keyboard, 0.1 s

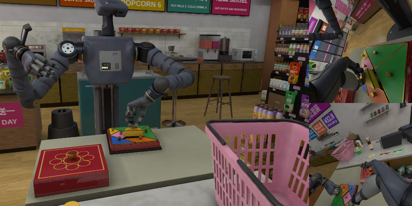R -401 138 1014, 84 50 20, 18 9 -98, 96, tips 15 -12 123, 23 106 124, 6 106 125, -10 40 66, -21 39 59. L -87 384 1074, -18 93 -33, 91 3 -41, 4, tips 15 -36 124, 24 -54 125, 5 -57 125, -10 -43 56, -22 -41 51. Base. Camera 482, 0 25 97, 100 -2 0

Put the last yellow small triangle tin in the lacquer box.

L> x4
